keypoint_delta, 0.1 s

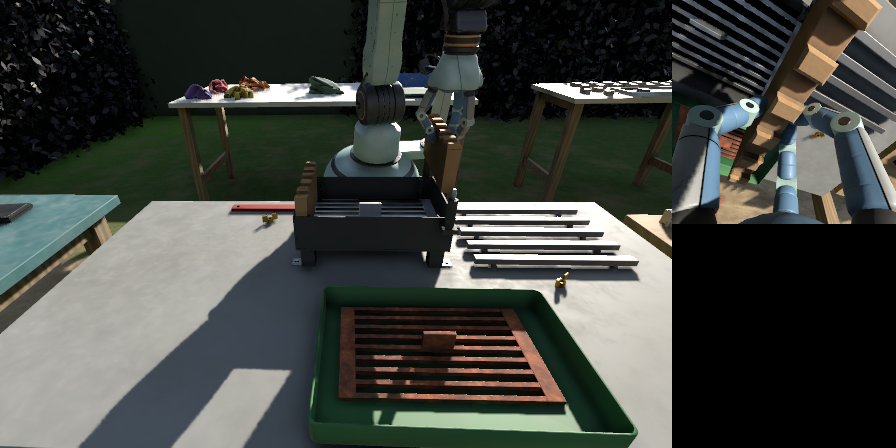R 215 195 678, 0 100 6, 100 1 -5, 15, tips 0 -25 147, 7 8 143, -6 8 143. Base. Camera 451, -1 50 87, 100 2 0

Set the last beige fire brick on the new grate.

R502527502516499499486499501t500534480i496478491m504477490
